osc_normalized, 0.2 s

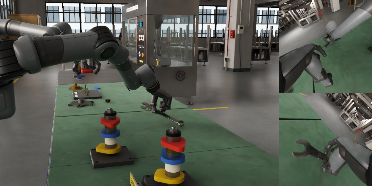R 775 -93 50, -1 0 -100, 100 -4 -1, 5, tips 17 30 109, 25 58 108, 6 45 64, -14 43 57. L 504 100 241, -12 -23 -97, -94 35 3, 39, tips 17 -8 116, 27 -84 117, 6 -43 75, -13 -40 66. Base. Camera -126 -1085 415, 60 77 -20, 79 -62 0

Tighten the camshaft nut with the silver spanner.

[0.044, 0.016, -0.081, -0.005, 0.001, -0.266, 1.00, 0.000, 0.000, 0.000, 0.000, 0.000, 0.000, 0.000, 0.000, 0.000, 0.000, 0.000, 0.000, 0.000, 0.000, 0.000, 0.000, 0.000, 0.000, 0.19, 0.000, 0.000, 0.000, 0.000, 0.000, 0.000, 0.000, 0.000, 0.000, 0.000, 0.000, 0.000, 0.000, 0.000, 0.000]
